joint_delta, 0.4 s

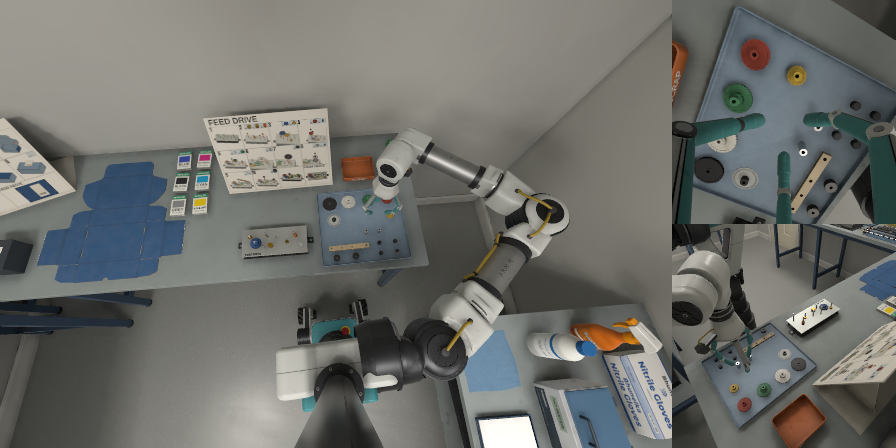R joints 100 56 -94 107 -87 89 55, 489 -210 901, 0 1 -100, -100 9 0, 49, tips 0 -31 200, 27 16 200, -26 15 199. Torso joints 289. Base. Camera 108 -15 1788, 36 -4 -93, -12 -99 0

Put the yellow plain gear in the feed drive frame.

R461559474473462456380501t500500500i500500500m500500500 T502 B500500500
